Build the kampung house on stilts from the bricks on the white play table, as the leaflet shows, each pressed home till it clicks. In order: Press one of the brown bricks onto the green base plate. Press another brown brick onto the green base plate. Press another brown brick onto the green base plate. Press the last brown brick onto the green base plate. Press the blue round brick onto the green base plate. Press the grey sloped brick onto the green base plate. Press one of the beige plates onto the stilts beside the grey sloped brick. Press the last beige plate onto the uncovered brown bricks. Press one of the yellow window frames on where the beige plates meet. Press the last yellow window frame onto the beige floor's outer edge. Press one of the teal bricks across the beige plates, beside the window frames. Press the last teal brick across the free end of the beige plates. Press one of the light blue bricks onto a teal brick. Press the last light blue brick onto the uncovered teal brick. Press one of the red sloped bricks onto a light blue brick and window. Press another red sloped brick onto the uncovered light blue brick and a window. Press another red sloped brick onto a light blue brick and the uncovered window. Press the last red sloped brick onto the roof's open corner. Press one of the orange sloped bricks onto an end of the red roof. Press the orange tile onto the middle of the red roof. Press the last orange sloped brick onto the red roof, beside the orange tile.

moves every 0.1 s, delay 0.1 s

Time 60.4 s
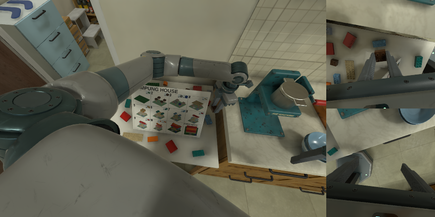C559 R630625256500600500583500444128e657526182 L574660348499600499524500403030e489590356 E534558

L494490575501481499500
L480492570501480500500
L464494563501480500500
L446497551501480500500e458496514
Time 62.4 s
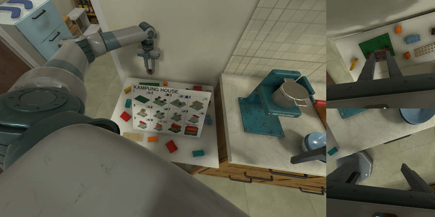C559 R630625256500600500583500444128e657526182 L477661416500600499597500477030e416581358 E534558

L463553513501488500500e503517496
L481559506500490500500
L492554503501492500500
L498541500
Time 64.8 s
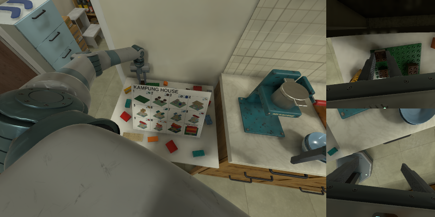C559 R630625256500600500583500444128e657526182 L462695422500600499600500496030e422595355 E534558

L499500501
L501499502
L503499500
L504499497
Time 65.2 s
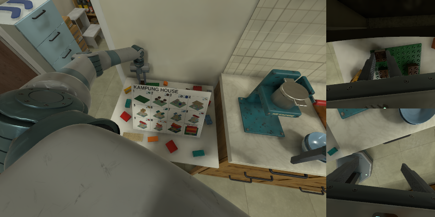C559 R630625256500600500583500444128e657526182 L461695423500600499600500496030e422595355 E534558

L501499495
L498500495
L497502498
L498505500
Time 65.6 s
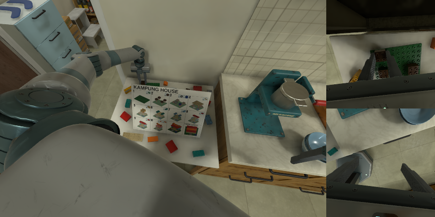C559 R630625256500600500583500444128e657526182 L462695422500600499600500496030e421595354 E534558

L499507501
L499509501
L499508501501500500500
hold
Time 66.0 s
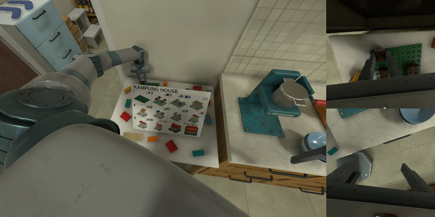C559 R630625257500600500583500444128e657526182 L462696423500600499600500496030e423595355 E534558

L499503500
L499500500
L499499500
hold
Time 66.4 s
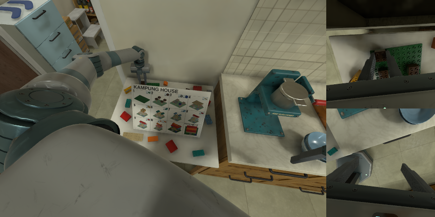C559 R630625257500600500583500444128e657526182 L462696422500600500600500496030e422595355 E534558

hold
hold
L499499499500500500510
L499499499500500500508
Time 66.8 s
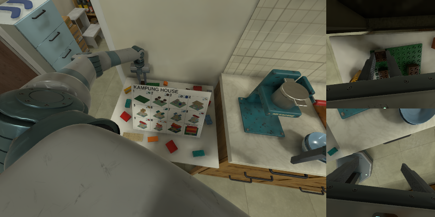C559 R630625256500600500583500444128e657526182 L462696422500600500600500496030e422595354 E534558

hold
L500499499
L500495499
L500487499
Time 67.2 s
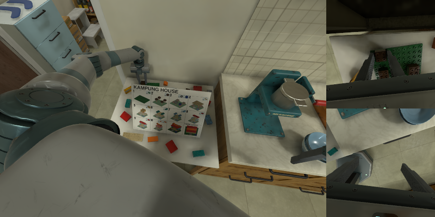C559 R630625256500600500583500444128e657526182 L462696422500600500600500496038e422595354 E534558

L504478499
L511470497500501500500
L526471494501502500500
L544477489501504500500e513493508
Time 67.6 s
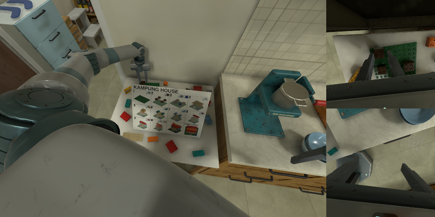C559 R630625256500600500583500444128e657526182 L465687422500600500600500495038e419592355 E534558

L560486486501505499503
L568492484501506500500
L571496484501507500500
L572497483502507500500
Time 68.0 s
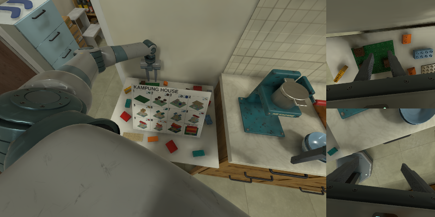C559 R630625256500600500583500444128e657526182 L484684417500600501599500490041e425591357 E534558

L572498483502507499504
L571497484502507499500
L571498484502508499500e554505503
L571498484502508499500e556503502
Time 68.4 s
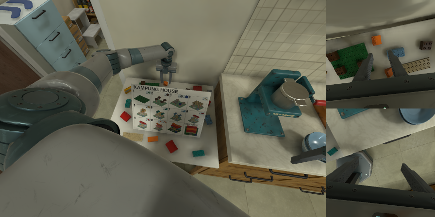C559 R630625256500600500583500444128e657526182 L509683412501600503598500481045e441595359 E534558

L572499484502507499500
L570501483502506499500
L564505485502505500503
L552513487502504500500
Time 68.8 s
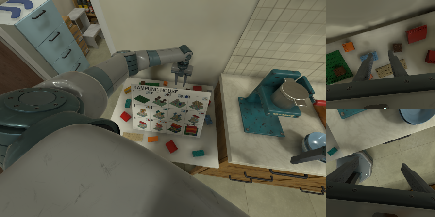C559 R630625256500600500583500444128e657526182 L534684407502600505596500473045e460596359 E534558

L536518492501503500500
L518518495501502499500
L506513498
hold
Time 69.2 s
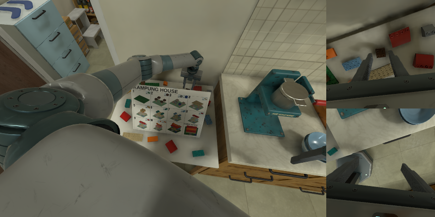C559 R630625256500600500583500444128e657526182 L546690404502600506595500469048e475599355 E534558

hold
hold
hold
hold
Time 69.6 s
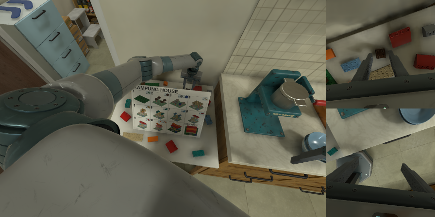C559 R630625256500600500583500444128e657526181 L547691404502600507595500469048e476600355 E534558

hold
L498500500
hold
L498500500
hold
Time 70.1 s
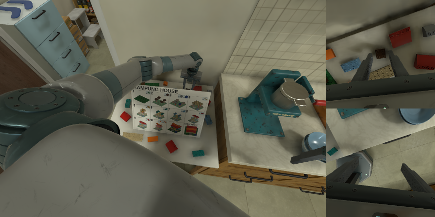C559 R630625256500600500583500444128e657526181 L547691404502600507595500469048e476600355 E534558

hold
L499504500500499500500
L499509500
L499513499500499500500
L499513499500499500500
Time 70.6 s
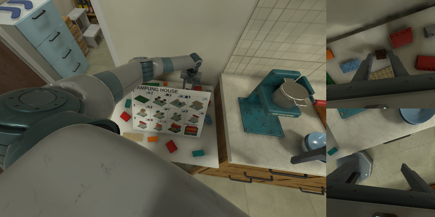C559 R630625256500600500583500444128e657526182 L547693404502600507595500470048e477600354 E534558

L498510499
L499507500
hold
hold
